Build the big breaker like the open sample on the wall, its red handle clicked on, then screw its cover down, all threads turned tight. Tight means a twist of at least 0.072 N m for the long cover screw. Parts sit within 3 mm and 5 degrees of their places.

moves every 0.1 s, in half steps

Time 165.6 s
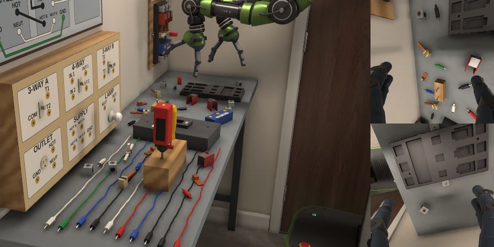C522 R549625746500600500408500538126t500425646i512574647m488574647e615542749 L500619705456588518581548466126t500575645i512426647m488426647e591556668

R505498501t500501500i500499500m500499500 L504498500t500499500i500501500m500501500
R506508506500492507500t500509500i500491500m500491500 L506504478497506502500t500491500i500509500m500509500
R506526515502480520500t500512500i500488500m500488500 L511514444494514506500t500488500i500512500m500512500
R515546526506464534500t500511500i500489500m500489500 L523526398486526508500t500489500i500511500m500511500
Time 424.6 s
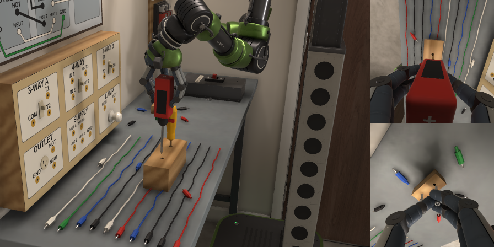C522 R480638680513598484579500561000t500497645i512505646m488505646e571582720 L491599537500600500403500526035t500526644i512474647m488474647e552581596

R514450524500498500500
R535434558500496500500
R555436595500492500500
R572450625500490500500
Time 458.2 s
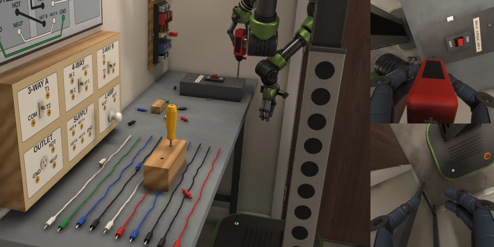C522 R599684738500600500447500415040t500471645i512528647m488528647e645566745 L561603732501600499419502559035t500527644i512474646m488475646e568581643

hold
L501508497500502500500
hold
hold
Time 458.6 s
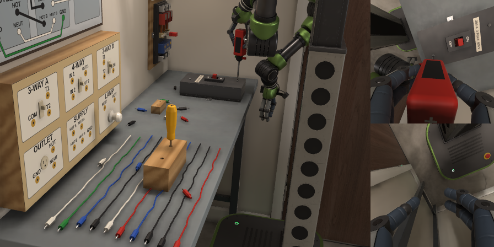C522 R599684738500600500447500415040t500471645i512528647m488528647e645566745 L561603732501600499420502559035t500527644i512474646m488475646e568581643

hold
L498510497t500465484i500530488m500530488
hold
hold
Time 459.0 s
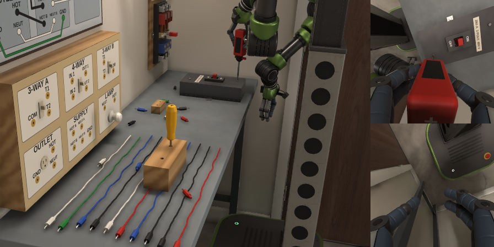C522 R599684738500600500447500415040t500471645i512528647m488528647e645566745 L561603732501600499420502560035t500527644i512474646m488475646e568581643

hold
hold
hold
hold
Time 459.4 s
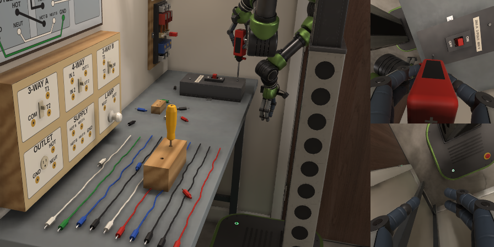C522 R599684738500600500447500415040t500471645i512528647m488528647e645566745 L561603732501600499420502560035t500527644i512474646m488475646e568581643

hold
L501510497
hold
hold
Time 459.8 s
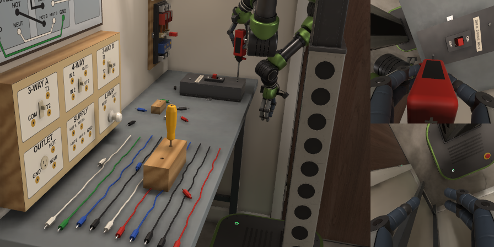C522 R599684738500600500447500415040t500471645i512528647m488528647e645566745 L561603732501600499420502560035t500527644i512474646m488475646e568581643

L500508496
hold
hold
L498510497
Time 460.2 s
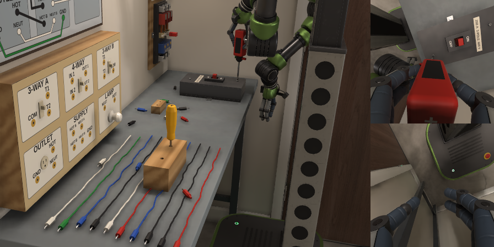C522 R599684738500600500447500415040t500471645i512528647m488528647e645566745 L561603732501600499420502560035t500527644i512474646m488475646e568581643

hold
hold
hold
hold
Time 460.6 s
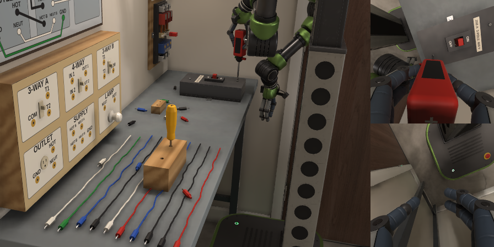C522 R599684738500600500447500415040t500471645i512528647m488528647e645566745 L561604732501600499420502559035t500527644i512474646m488475646e568581643

hold
hold
hold
L501508497500504500500
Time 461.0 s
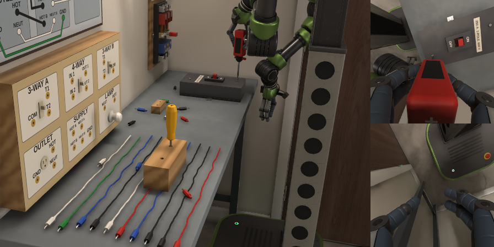C522 R599684738500600500447500415040t500471645i512528647m488528647e645566745 L561604732501600499419502559035t500527644i512474646m488475646e568581643

L501510497
hold
hold
hold
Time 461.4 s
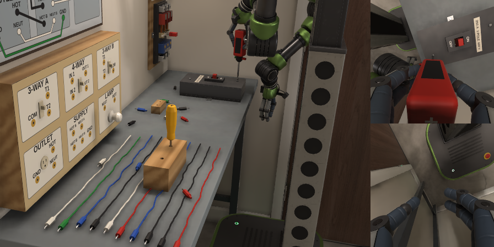C522 R599684738500600500447500415040t500471645i512528647m488528647e645566745 L561604732501600499419502559035t500527644i512474646m488475646e568581643

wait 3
L500508496
hold
hold
L498482492498502501500
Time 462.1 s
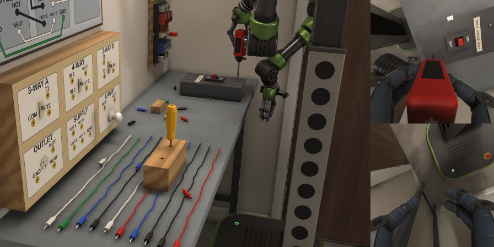C522 R599684738500600500447500415040t500471645i512528647m488528647e645566745 L561604732501600499419502559035t500527644i512474646m488475646e568581643

L491460485502494503500
L465454453511468510500
L437452421522438517500t500464482i500530488m500528489
L417484389530414519500
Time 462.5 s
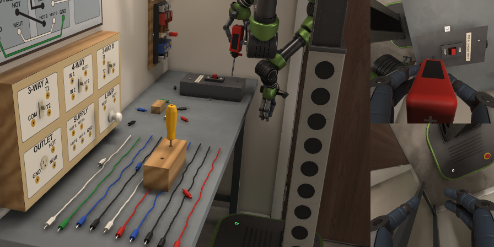C522 R599684739500600500447500415040t500471645i512528647m488528647e645566745 L554598725495600505409494541035t500527644i512474646m488474646e568582640

L408506378537402520500
L405518375543400517500
L404524378545400513500
L405526380546400507500
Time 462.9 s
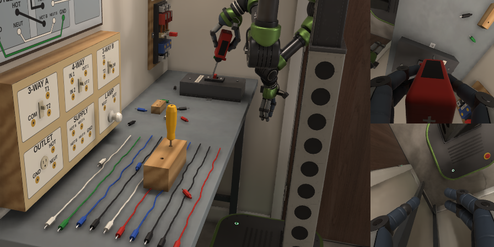C522 R599684738500600500447500415040t500471645i512528647m488528647e645566745 L539600705480595522403483483035t500526644i512474646m488474646e566585620

L406526381549400504500
L409526382548400499500
L411526383551402495500
L415524385550402494500
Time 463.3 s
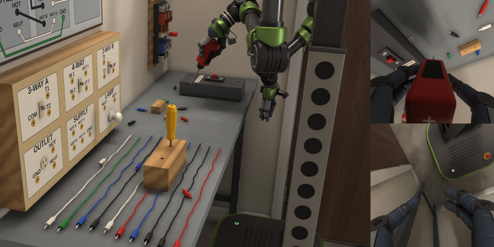C522 R599684738500600500447500415040t500471645i512528647m488528647e645566745 L523605687465588533428497431035t500526644i512474646m488474646e568583602

L419520388550402491500
L424518392551402488500
L427516394550404486500
L431514397551404484500
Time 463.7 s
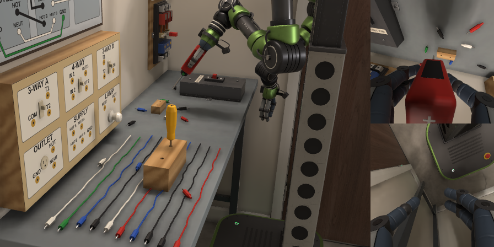C522 R599684738500600500447500415040t500471645i512528647m488528647e645566745 L510608669452581534475525406035t500526644i512474646m488474646e577581593

L432512398551404484500
L436510401551404484500
L438508404551404484500
L441504405551404484500
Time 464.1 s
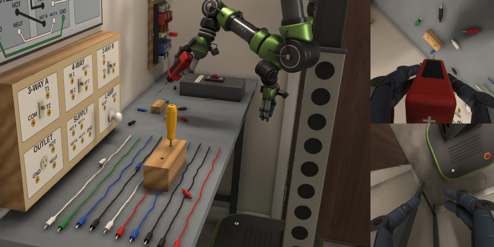C522 R599684738500600500447500415040t500471645i512528647m488528647e645566745 L499610653443577529528552419035t500526644i512474646m488474646e589580596

L444504406552404485500
L448500405553404487500
L451498406552404490500
L455496406553406492500
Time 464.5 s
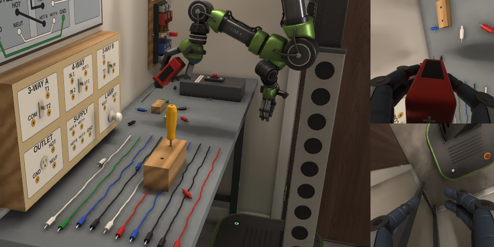C522 R599684738500600500447500415040t500471645i512528647m488528647e645566745 L490610637435574518566566465035t500526644i512474646m488474646e593580607

L458494406555406490500
L465490407556406492500
L470488404557406494500
L477484402557408494500
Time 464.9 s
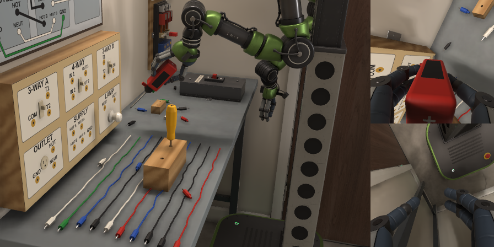C522 R599684738500600500447500415040t500471645i512528647m488528647e645566745 L484609622432574506572565525035t500526644i512474646m488474646e591581618

L482484399557408494500
L486478399560408495500
L490476397560408495500
L495472394559408493500
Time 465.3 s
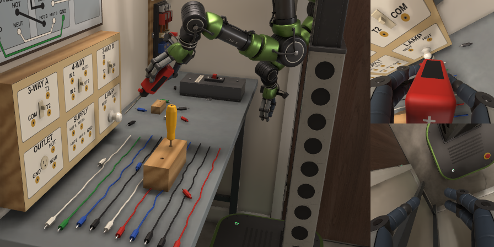C522 R599684738500600500447500415040t500471645i512528647m488528647e645566745 L481606605435576496547544577035t500526644i512474646m488474646e586582625

L499470389558408491500
L504468386557408487500
L506466382556408485500
L509464378554408482500
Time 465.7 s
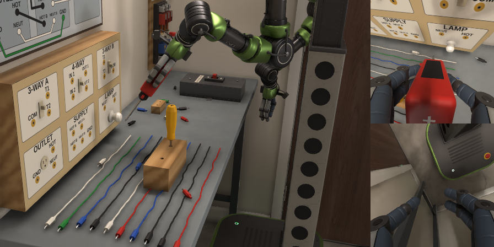C522 R599684738500600500447500415040t500471645i512528647m488528647e645566745 L482601586445583490501513599035t500526644i512474646m488474646e576584625

L512464376552406478500
L516464374549406473500
L517466373546406468500
L521470371541404464500
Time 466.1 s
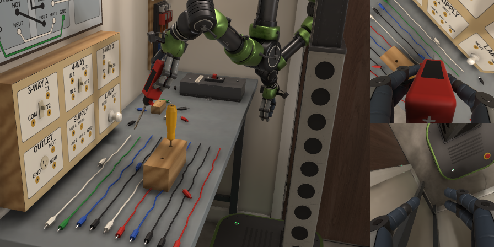C522 R599684738500600500447500415040t500471645i512528647m488528647e645566745 L484596564465593491450490586035t500526644i512474646m488474646e564585615

L523476370536404462500
L525488371529404459500t500465483m500530488
L527500377525408460500
L522518401516424465500
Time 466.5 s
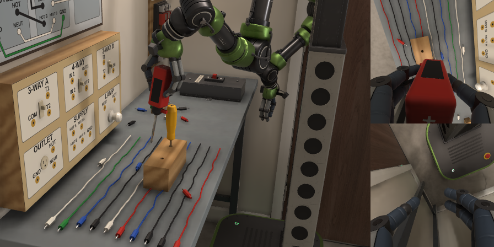C522 R598684738500600500447500415040t500471645i512528647m488528647e645566745 L489595543491600496411494546035t500526644i512474646m488474646e554582600

L518530429510444473500
L511528463504468484500
hold
L503504498
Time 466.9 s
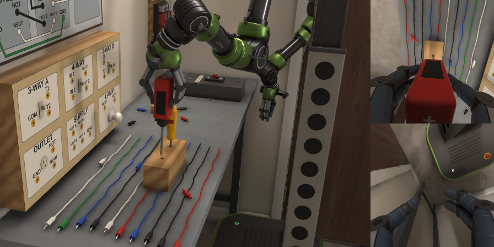C522 R598684738500600500447500415040t500471645i512528647m488528647e645566745 L491599536501600499404502528035t500526644i512474646m488474646e551581595

hold
hold
hold
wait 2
L500496504
